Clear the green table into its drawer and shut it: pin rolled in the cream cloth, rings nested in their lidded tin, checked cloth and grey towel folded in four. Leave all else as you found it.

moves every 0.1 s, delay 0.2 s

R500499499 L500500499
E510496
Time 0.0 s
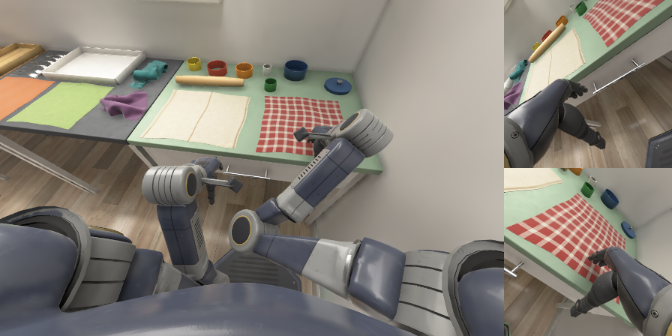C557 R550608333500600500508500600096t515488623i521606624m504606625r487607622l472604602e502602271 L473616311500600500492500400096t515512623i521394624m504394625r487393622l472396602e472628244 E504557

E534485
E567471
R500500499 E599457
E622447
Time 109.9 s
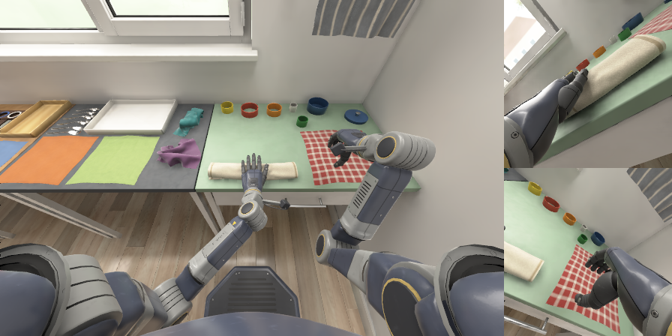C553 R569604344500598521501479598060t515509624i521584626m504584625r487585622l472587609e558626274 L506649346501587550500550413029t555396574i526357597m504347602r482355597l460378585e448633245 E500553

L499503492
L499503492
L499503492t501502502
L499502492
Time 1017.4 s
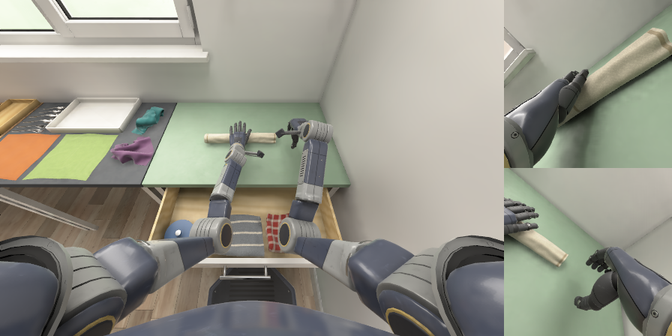C554 R544629383499597524498476597070t515505624i521589625m504590625r487590622l473588609e532621278 L489660404501586551499551414030t555396575i527357597m504346602r482356598l460377585e473619280 E500554

hold
Lt503502502
hold
Lt502502501
hold
R499500500 L499501498t502502501
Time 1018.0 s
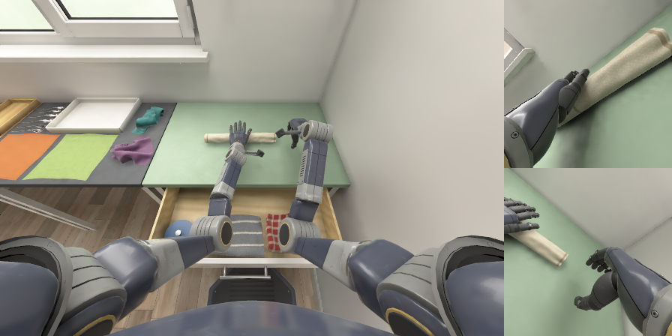C554 R544629383499597524498476597070t515505624i521589625m504590625r487590622l473588609e532621278 L489660405501586551499551414030t557397575i527357597m504346602r482356598l460377585e474618280 E500554

R498500501 L499498497
R497499502 L499495497
R496499502499500500500 L500492498
R496499502 L500490499t501500500
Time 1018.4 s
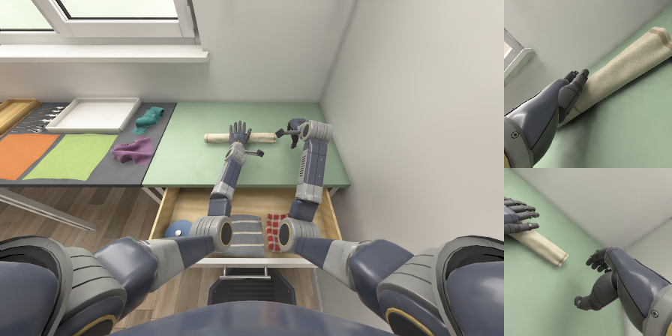C554 R544630383499597524498476597070t515505624i521589625m504590625r487590622l473588609e532621278 L489659404500587550499550413031t557397575i527357597m504346602r482356598l460377585e473619279 E500554

R496499502 L499489499t498498499
R495499503500500500500 L497489498
R493500504 L496489498499500500500
R490500505499500501500 L494489498497500499500
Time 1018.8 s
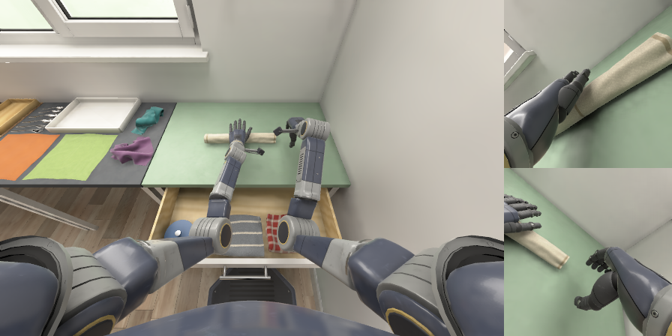C554 R542629385499597523498477597070t515505624i521589625m504590625r487590622l473588609e531620280 L488656404499587550498550413031t557397575i527357597m504346602r482356598l460377585e473619279 E500554

R488500507498500502500 L492488499495500498500
R485500508497500502500 L490487499494500498500
R483501509497500502500i500499500m500499500 L489485498494500498500
R482500510498500502500t500499500i499500500m501500500 L487485498494500498500
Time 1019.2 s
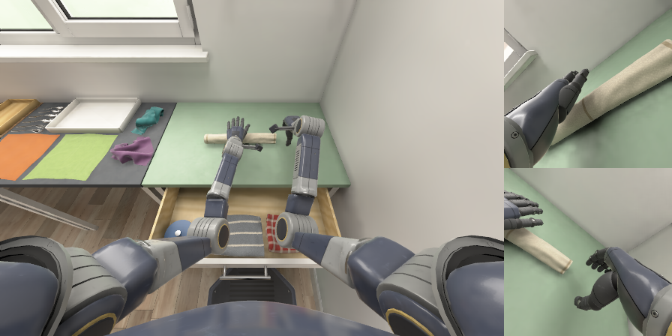C554 R538630387498598521498479598070t515505624i521589625m504590625r487590622l473588609e530618282 L486652404500589546499546411030t556396575i527357597m504346602r482356598l460377585e471619280 E500554

R482500510498500503500 L488485498494500498500
R482500509498500503500i500501500 L488485498494501498500
R482501510498500502500 L488485498494501498500
R482501510498500502500 L487485499494500498500
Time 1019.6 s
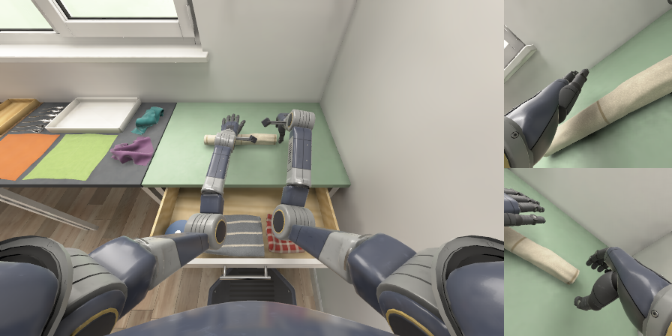C554 R531630392494598517499483598070t515504624i521589625m504589625r487590622l473588609e528614286 L481646403503593538500538407030t556396575i527357597m504346602r482356598l460377585e469619282 E500554

R482500510498500503500m499500500 L488485499493500498500
R482500509498500503500m499501500r500501500l499504499 L487486499493500498500
R482500509497500502500 L486487499493500498500
R482500510497500502500 L485488501492500497500
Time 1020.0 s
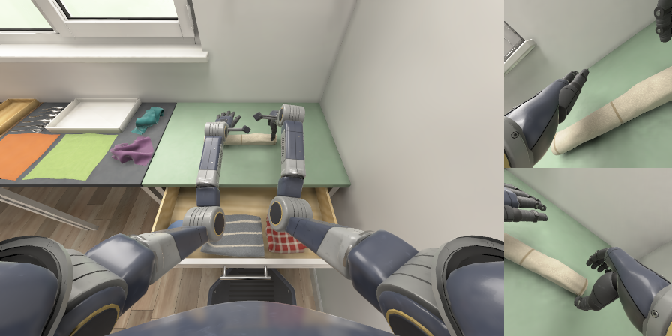C554 R523631396491599514499486599071t514504624i521590625m504590625r487590622l473588609e526610290 L476640402506596529501529404030t556396575i527357597m504346602r482356598l460377585e468616287 E500554

R482500510498500503500 L484490503491501496500
R482501510498499503500 L483491503490501496500
R482501510498499503500 L483491503490500496500
R487500506499500502500 L488493502493500497500
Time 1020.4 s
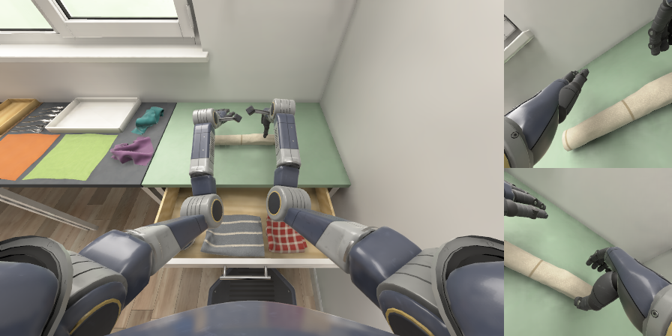C554 R513632402486599509499491600071t514504624i521590625m504590625r487591622l472592608e524602296 L469635403511598515501515401030t556396575i527357597m504346602r482356598l460377585e466609296 E500554

R495499501
hold
hold
hold
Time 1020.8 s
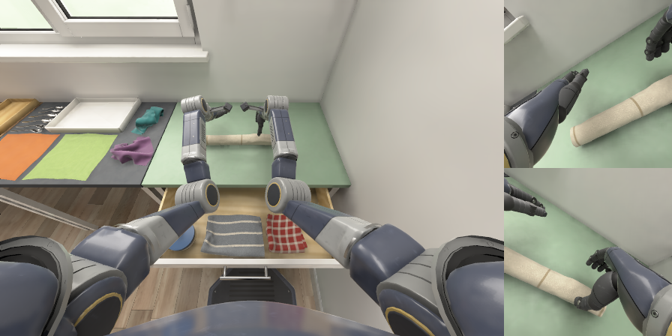C554 R509632404484599507499493600071t515504624i521590625m504590625r487591622l472592608e524600298 L465633403515599506501506400030t556396575i527357597m504346602r482356598l460377585e464605299 E500554

hold
R500500499 L500499499i500500501
Lt512510505i499505506m500503503r500500501
Lt523535522i497515515m500512511r501506507l501502502
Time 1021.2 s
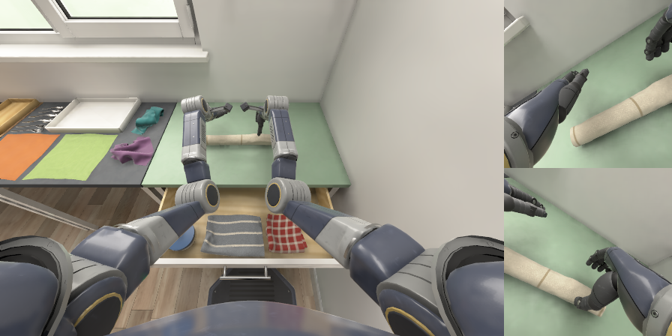C554 R509632404484598507499493600071t515504624i521590625m504590625r487591622l472592608e524600298 L465633403514599506501506400030t556396575i527357597m504346602r482356598l460377585e464605299 E500554

Lt512565539i495530523m500527519r503518516l504504505
Lt475587545i495530520m500539519r504524518l507510511
Lt444582529m500531512r504522513l511518516
Li499511505m500518505r502520509l508514511
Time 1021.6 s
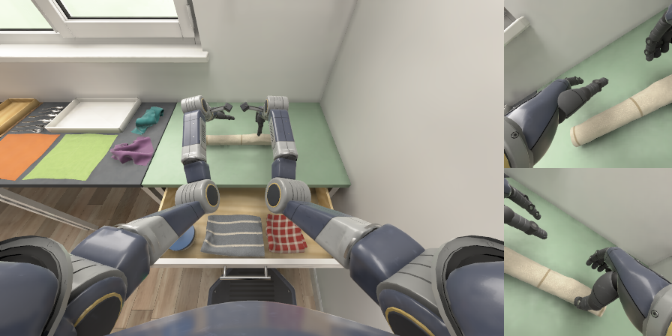C554 R509632404484598507499493600071t515504624i521590625m504590625r487591622l472592608e524600298 L465633403514599507501506400063t570457613i522383619m504374621r485372612l464381590e464605299 E500554

Lt472528498m500508501r501513505l504507505
Lt491511497l501502501
Lt492504499l501501501
hold
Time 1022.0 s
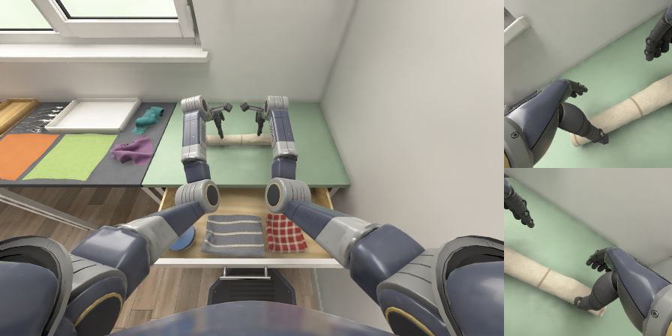C554 R509632404484598507499493600071t515504624i521590625m504590625r487591622l472592608e524600298 L465633403514599506501506400096t521511623i521394624m504393625r487392621l471395601e464605299 E500554

Lt496500500
hold
hold
hold
R501503498 L500503498t500497501i500503501m500504500r500504500l500502501
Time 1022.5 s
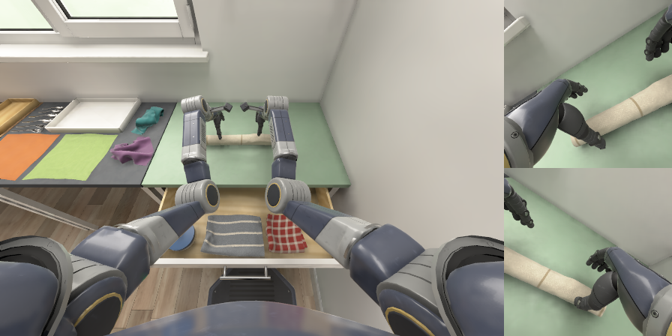C554 R509632404484598507499493600071t515504624i521590625m504590625r487591622l472592608e524600298 L465633403514599507501506400096t515512623i521394624m504394625r487393622l472396602e464605299 E500554

R501506497499500500500 L500506497t500496501i500506502m500501500r500508500l500505503
R501508496 L500507496t500497501i500506501m500503500r500503500l500501501
R500507497 L500506496499500499500t500495500i500506500m500505500r500505500l500504502
R500507496 L501507496t500494500r500505500
R500507496499499500500 L500508496i500504500m500505500l500504502
